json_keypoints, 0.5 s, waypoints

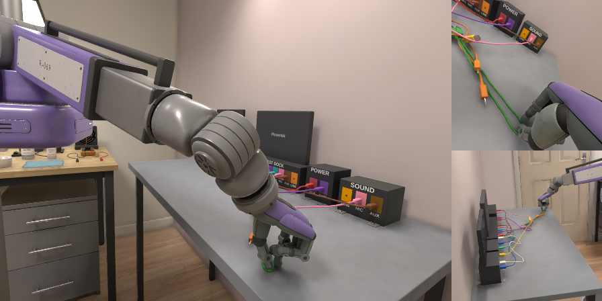R 497 -403 14, 0 10 -99, 100 2 0, 0, tips 14 39 122, 17 56 121, 6 37 86, -9 32 78, -18 32 70. Base. Camera 285 -716 248, 35 93 -14, 94 -34 5
{"arm": {"points": [497.6, -415.2, 133.8, 487.0, -403.0, 14.5, 507.0, -402.5, 14.4], "thumb": [14.3, 38.7, 121.6], "index": [16.6, 56.4, 121.1], "middle": [6.1, 36.6, 86.5], "ring": [-8.7, 31.7, 78.1], "little": [-18.4, 31.8, 70.4]}, "base": [0.0, 0.0, 0.000]}

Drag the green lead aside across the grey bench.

{"arm": {"points": [497.5, -420.9, 133.6, 487.0, -409.1, 14.3, 507.0, -408.6, 14.2], "thumb": [9.5, 36.4, 122.3], "index": [16.2, 56.6, 120.9], "middle": [6.0, 36.4, 86.5], "ring": [-9.0, 31.1, 77.3], "little": [-17.7, 32.3, 70.1]}}
